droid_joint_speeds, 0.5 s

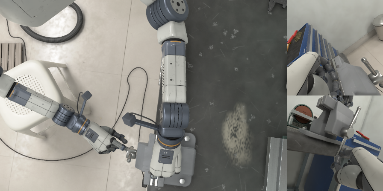R joints 4 24 -34 75 -141 -14 -173, 498 -97 793, 58 44 -69, 76 1 65, 0, tips 32 78 95, 20 111 121, 6 40 64, -10 38 59, -22 37 55. L joints 65 9 -54 60 57 -58 -7, 600 -40 982, 9 -9 -99, -70 70 -13, 0, tips 18 -36 107, 20 -53 108, 7 -45 65, -10 -43 57, -22 -41 52. Torso joints 623. Camera 488 -2 1831, -7 5 -100, 61 79 0

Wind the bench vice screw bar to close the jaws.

[-0.01, 0.00, 0.01, 0.01, 0.00, 0.01, 0.00, 1.00, 0.000, 0.000, 0.000, 0.011, -0.003, -0.001, 0.000, 0.000, 0.000, 0.000, 0.000, 0.000, 0.000, 0.000, 0.000, 0.00, 0.00, 0.00, 0.01, 0.00, -0.01, 0.00, 0.89, -0.003, 0.033, 0.002, -0.003, -0.033, 0.003, 0.000, 0.001, 0.003, 0.000, 0.000, 0.002, 0.000, 0.000, 0.000, 0.000]
